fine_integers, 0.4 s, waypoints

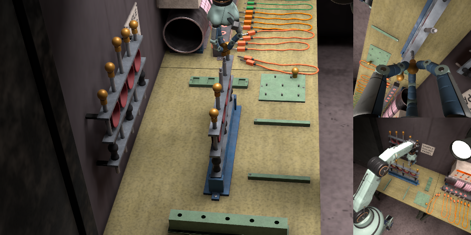R 577 -163 347, 0 0 -100, 100 -1 0, 18, tips 0 -15 146, 15 10 146, -16 9 146. Base. Camera 385 1378 1319, 18 -76 -63, -98 -17 -8
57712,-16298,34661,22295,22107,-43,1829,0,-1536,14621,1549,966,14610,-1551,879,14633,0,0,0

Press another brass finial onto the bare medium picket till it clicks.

57700,-16316,33007,22289,22107,-38,367,0,845,13239,-1233,-727,12530,1365,-899,12436,6,4,0
